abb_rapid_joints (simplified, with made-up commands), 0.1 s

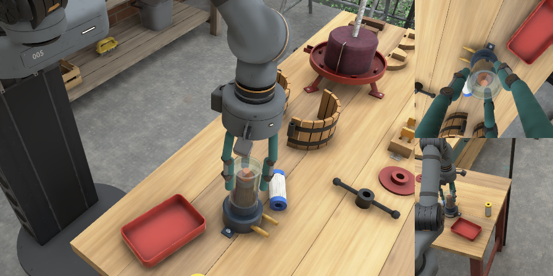R joints 13 -29 48 93 -12 45 -152, 611 74 891, 1 0 -100, -40 -92 0, 59. Torso joints 804. Base. Camera 863 -373 1465, -45 58 -68, 79 61 0
MoveAbsJ [13.3,-28.9,48.2,92.8,-12.0,45.0,-152.3], v10, fine, tool0;
g_MoveTo 59.0;
Set_torso [803.6];
Set_base [0.0,0.0,0.0];

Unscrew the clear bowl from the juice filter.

MoveAbsJ [13.2,-28.8,48.2,92.6,-12.2,45.5,-152.4], v30, fine, tool0;
g_MoveTo 68.7;
Set_base [0.0,0.1,0.0];
